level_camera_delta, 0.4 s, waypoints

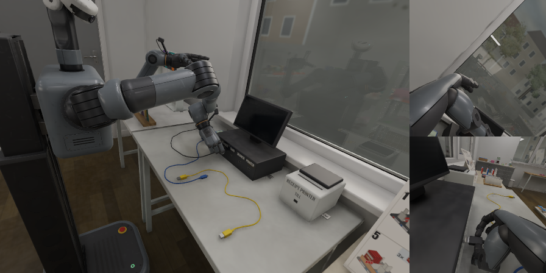R 113 481 818, 39 91 16, 30 4 -95, 4, tips 16 31 107, 25 58 109, 6 45 63, -14 43 56. L -18 105 997, 79 9 -61, -61 5 -79, 96, tips 17 13 122, 29 -106 123, 6 -107 125, -18 -107 121. Base. Camera 1316, 4 44 90, 100 -9 0

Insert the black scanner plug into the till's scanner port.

R503500502500501500496t502510497i499490494m500500500r500500500 L500500500 B500500500
